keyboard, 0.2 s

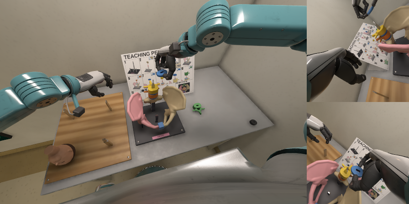R 32 293 335, -20 97 -16, -44 6 89, 17, tips 17 24 107, 17 68 108, 6 44 65. L -207 357 314, 2 95 32, -50 29 -82, 32, tips 15 -23 125, 23 -70 126, 7 -70 125. Base. Head -15 55. Camera 577, 0 82 57, 100 0 0

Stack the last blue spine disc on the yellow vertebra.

R> a20 f5 k1 e7 x15 L> x1
